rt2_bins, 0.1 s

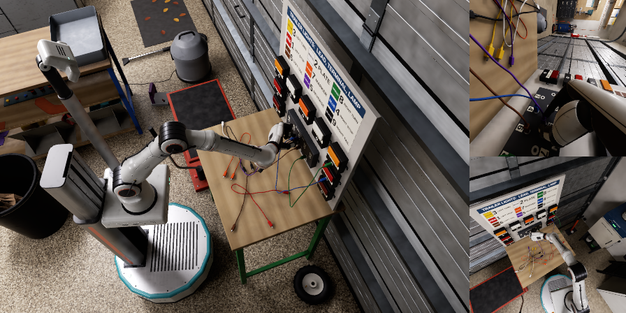R 819 243 178, 83 24 -50, -28 96 -1, 8, tips 21 46 176, 22 88 178, 9 63 103, -14 58 92, -31 56 82. Base. Camera 557 -707 1564, -2 53 -85, 100 -5 -5

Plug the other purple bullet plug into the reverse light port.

0 118 125 131 128 128 128 240 128 128 128 128 128 128 128 128 128 128 128 129 128 128 129 128 128 128
